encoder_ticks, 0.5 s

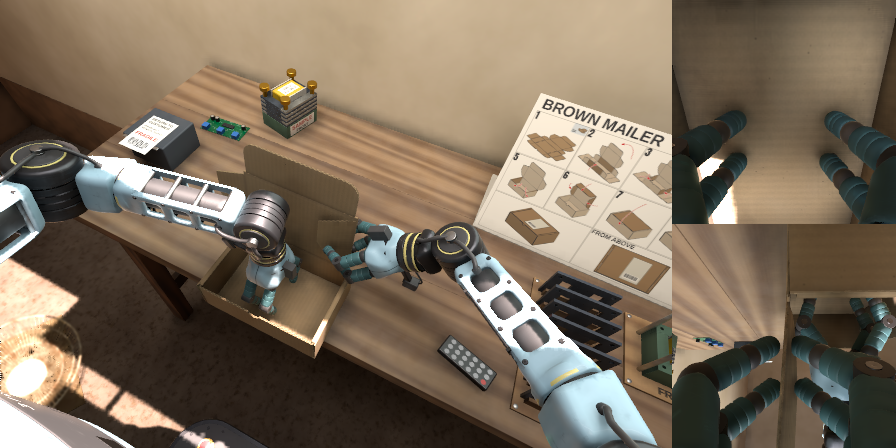R joints 95 51 -111 93 -30 48 10, 501 -85 958, 0 82 -57, -100 0 0, 6, tips 18 -10 129, 19 12 129, -19 16 129, -19 -10 128. L joints 77 19 -90 96 -103 86 76, 425 8 857, 0 0 -100, 100 -2 0, 56, tips 19 37 131, 19 -35 131, -19 -38 131, -19 37 131. Torso joints 674. Base. Camera 172 -205 1512, 55 22 -81, 43 -90 5
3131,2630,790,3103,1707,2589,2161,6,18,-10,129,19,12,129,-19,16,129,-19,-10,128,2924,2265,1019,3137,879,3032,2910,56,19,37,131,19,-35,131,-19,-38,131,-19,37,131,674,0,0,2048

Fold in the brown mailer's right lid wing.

3128,2626,791,3102,1707,2583,2162,0,18,-4,126,19,-1,123,-19,5,125,-19,2,123,2913,2266,1010,3129,870,3018,2901,53,19,38,131,19,-32,132,-19,-32,131,-19,32,131,673,0,0,2048
